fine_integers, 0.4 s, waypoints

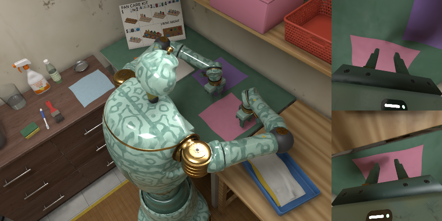R 491 -105 68, 0 4 -100, -100 1 0, 42. L 493 120 67, 0 -4 -100, 100 -1 0, 42. Base. Camera -164 -595 1237, 26 56 -79, 80 -58 -14
49067,-10475,6788,-21915,22103,357,4175,49345,12042,6715,22116,21831,-432,4202,0,0,0

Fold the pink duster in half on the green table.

49013,-10531,1207,-21976,22175,328,4175,49288,11961,3274,22158,21850,-329,4502,-8,-15,-2
